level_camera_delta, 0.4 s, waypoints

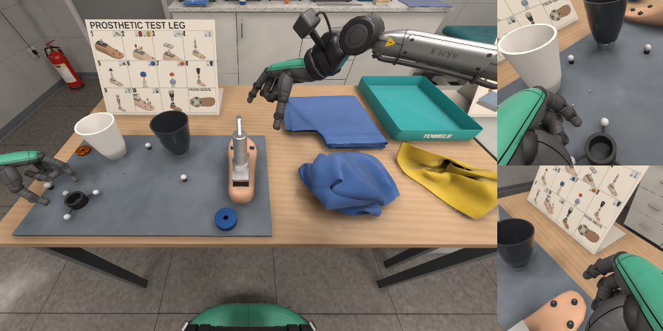R 33 276 391, -41 88 -23, -49 0 87, 71, tips 15 -12 123, 15 104 124, 6 44 74, -10 41 66, -21 39 60. L -452 403 259, 41 88 -22, -46 0 -89, 37, tips 15 -12 124, 15 -82 125, 6 -44 74, -10 -40 66, -21 -39 60. Base. Head 0 42. Camera 1266, 0 77 63, 100 0 0

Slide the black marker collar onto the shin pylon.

R500500501500500500476t500517502i500484501m500500500l500500500 L512522496500501499501t500500500i500500500m500500500r500499500l501501500 B500500500
